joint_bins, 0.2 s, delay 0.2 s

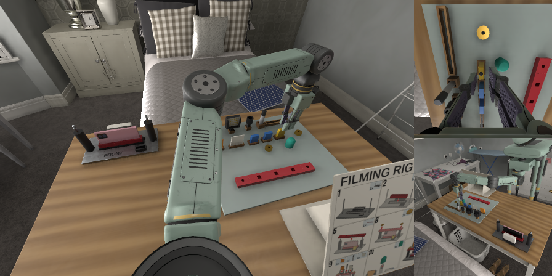R joints 7 106 93 71 74 92 9, 673 -421 92, 0 0 -100, -100 -5 0, 24. Torso joints 601. Base. Head -12 46. Camera 235 -16 532, 68 -14 -72, -20 -98 0

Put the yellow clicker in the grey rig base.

128 125 130 127 131 125 129 50 128 128 128 128 128 128
